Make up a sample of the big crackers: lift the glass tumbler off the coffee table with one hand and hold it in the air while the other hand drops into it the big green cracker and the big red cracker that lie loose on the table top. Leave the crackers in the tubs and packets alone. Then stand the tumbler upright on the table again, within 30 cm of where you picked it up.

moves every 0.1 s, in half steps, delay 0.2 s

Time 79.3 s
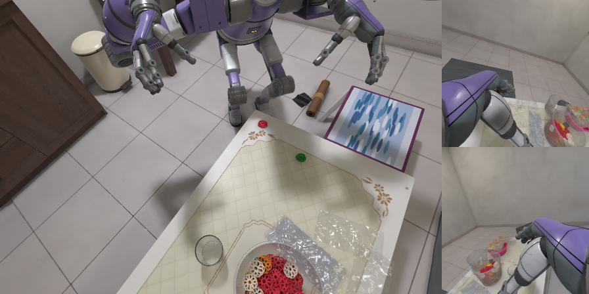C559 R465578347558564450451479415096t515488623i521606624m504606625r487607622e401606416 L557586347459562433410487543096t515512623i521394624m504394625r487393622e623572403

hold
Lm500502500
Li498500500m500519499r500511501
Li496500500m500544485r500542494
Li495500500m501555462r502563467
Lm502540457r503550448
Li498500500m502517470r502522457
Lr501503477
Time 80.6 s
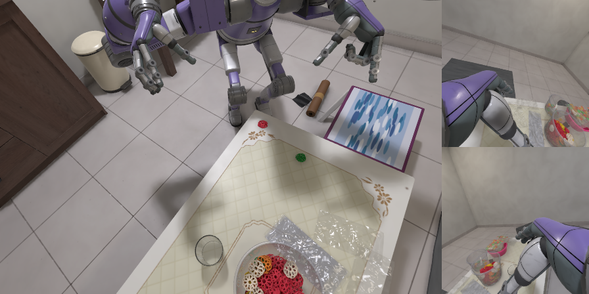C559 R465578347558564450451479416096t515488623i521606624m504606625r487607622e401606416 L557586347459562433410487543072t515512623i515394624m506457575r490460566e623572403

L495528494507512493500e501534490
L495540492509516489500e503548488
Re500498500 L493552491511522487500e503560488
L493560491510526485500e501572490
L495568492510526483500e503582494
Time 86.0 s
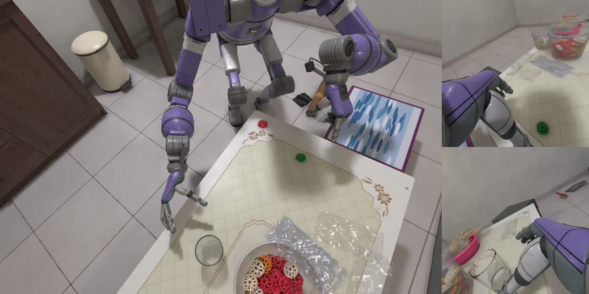C559 R456664290557542430423500437096t515488623i521606624m504606625r487607622e439658413 L563648353474596487455500589072t515512623i515394624m506457574r490459566e622637418

R515508468t500507502i500496501m500498500
R525514453t500501500i500499500
R532520444
R538526444i500501500
R541528445t500500501i500499501m500498500r500499500
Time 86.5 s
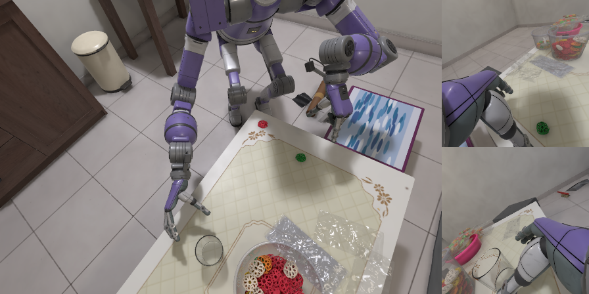C559 R461667281558542430423500436096t515491624i521604625m504605625r488605622e445657405 L563648353474596487455500589072t515512623i515394624m506457574r490459566e622637418

R539528452
R536526458
R527520467
R522514476
R511508487
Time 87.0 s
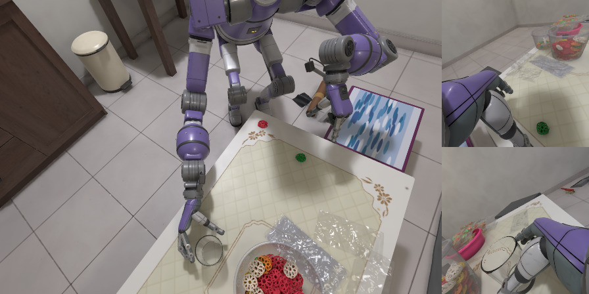C559 R470673269558542430423500436096t515491624i521601626m504603625r488604622e457654393 L563648353474596487455500589072t515512623i515394624m506457574r490459566e622637418

hold
hold
hold
Rt500504501i500500499m500497500r500497500
Rt500506501i500498500m500495500r500495500
Rt500506500m500495500r500495500
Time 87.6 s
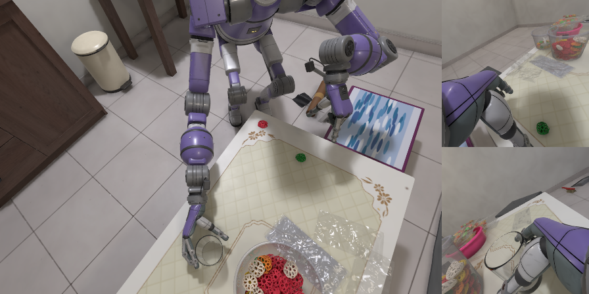C559 R472674267557542430423500437096t515491624i521601626m504603625r488604622e459653391 L563648353474596487455500589072t515512623i515394624m506457574r490459566e622637418

Ri500505499m500495500r500495500
Rt500503500i500507498m500495500r500495500
Rt500505500m500495500r500495500
Rt500505500m500495500r500495500
Rt500504500m500495500r500495500
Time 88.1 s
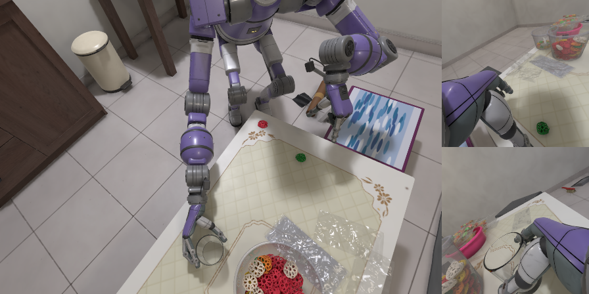C559 R472674267557542430423500437084t515499625i521601626m504594625r488595622e459653391 L563648353474596487455500589072t515512623i515394624m506457574r490459566e622637418

Rt500499500m500495500r500495500
R500500500m500495500r500495500
Rm500495500r500495500
Rt500507501i500499501m500499500r500503500
Rt501519500i500492502m500496500
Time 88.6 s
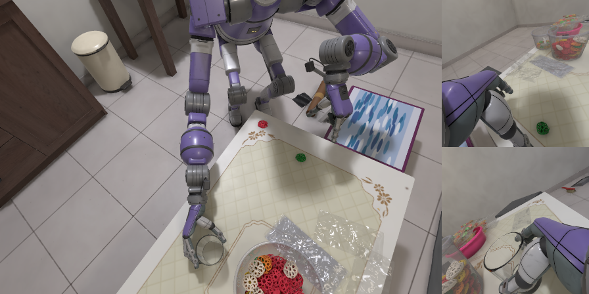C559 R471674267557542430423500437079t515501624i521602626m504588625r488587622e459653391 L563648353474596487455500589072t515512623i515394624m506457574r490459566e622637418

Rt501530498i500486503m500493499
R500498502t501528498i500487503m500489499
R505482508t501526497i500488502m500484498r500499500
R512464517500498500500
R524450536500490500500e469512527
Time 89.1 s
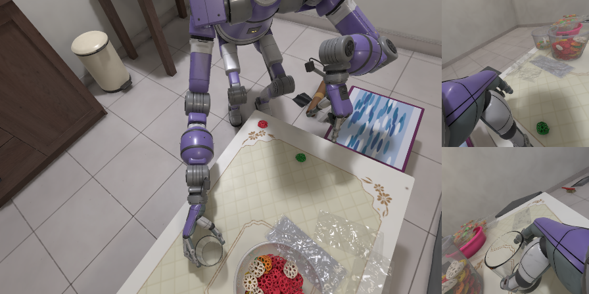C559 R472674268557543430423500437071t515507625i521596627m504590626r488591622e459654392 L563649353474596487455500589072t515512623i515394624m506457574r490459566e622637418

R536452555500482500500t503529497i500491501m501487498e452512539
R548464571500474500500e445512548
R557476581500468500500e441508550
R559484584500466498500e437500547
R559486584500466498500
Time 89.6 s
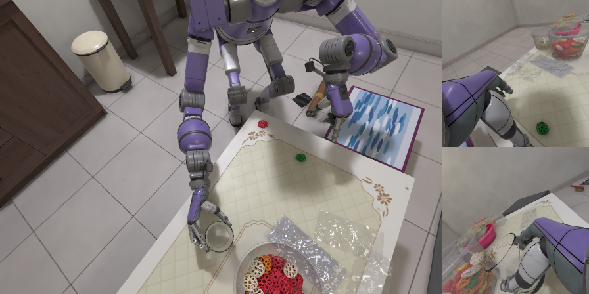C559 R481664281566543439432500427070t514505625i521592628m504588626r488590622e449657402 L563649353474596487455500589072t515512623i515394624m506457574r490459566e622637418

R559486584500464500500
R561484584500464500500
R561484584500464500500
R559486582500466500500
R557486582500466498500
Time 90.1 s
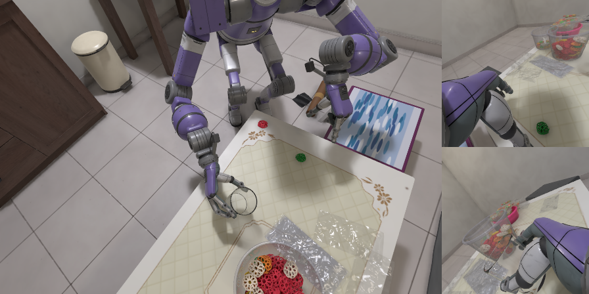C559 R497660304582543461457500410070t514505625i521592628m504588626r488590622e435655412 L563649353474596487455500589072t515512623i515394624m506457574r490459566e622637418

R552486575500468498500e456470507
R543488562500472500500
R531490543500482500500t504529497i500495501m500487498
R516494522500490500500
hold
